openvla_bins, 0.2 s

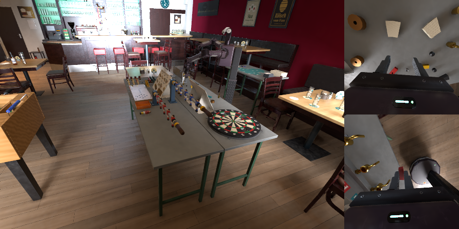R 397 -856 2732, -3 87 50, 100 0 6, 13. L 201 -471 2309, -2 87 50, 8 -49 87, 62. Base. Camera 852, 2 -87 -50

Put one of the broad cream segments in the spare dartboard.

114 130 124 128 131 130 1 114 130 123 128 128 128 143 128 128 128
